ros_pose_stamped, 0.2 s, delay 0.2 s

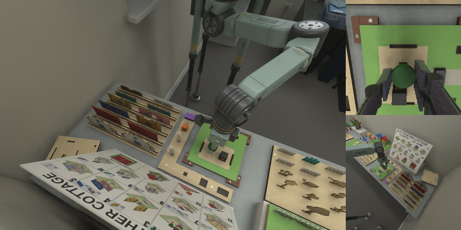R 729 169 56, 0 0 -100, -100 1 0, 31. Base. Camera 1011 145 621, -50 -24 -83, -43 90 -1
pose: {position: {x: 0.7295, y: 0.1687, z: 0.0565}, orientation: {x: 0.703, y: -0.711, z: 0.001, w: 0.001}}
gripper: {position: 0.0312}
base: {forward: 0.0000, left: 0.0000, turn_left: 0.000}

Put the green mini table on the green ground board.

pose: {position: {x: 0.7301, y: 0.1692, z: 0.0492}, orientation: {x: 0.703, y: -0.711, z: 0.001, w: 0.005}}
gripper: {position: 0.0000}
base: {forward: 0.0001, left: 0.0001, turn_left: 0.000}
